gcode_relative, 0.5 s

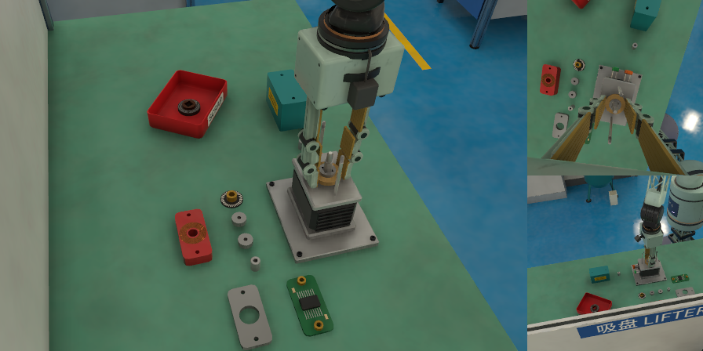R 553 412 125, 0 0 -100, -16 -99 0, 46. Base. Camera 102 818 732, 58 -36 -73, -50 -87 3

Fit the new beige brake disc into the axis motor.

G91 G1 X0.0 Y0.0 Z0.0 A0.0 B0.0 C0.0 S61.4
